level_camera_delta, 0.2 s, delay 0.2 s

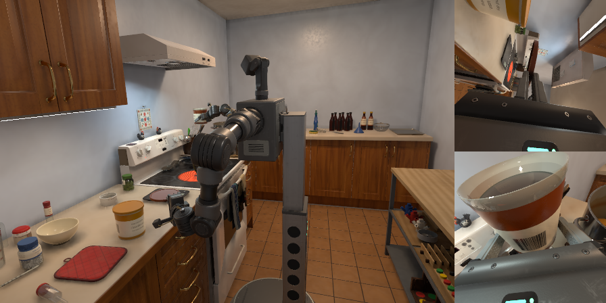R -218 236 2222, -58 37 73, 78 0 62, 106. L -248 419 1009, -46 0 89, 0 -100 0, 8. Base. Camera 1495, -1 22 97, 100 4 0

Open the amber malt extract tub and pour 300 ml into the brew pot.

R587478595502530501490 L501501498500500500492 B500500500
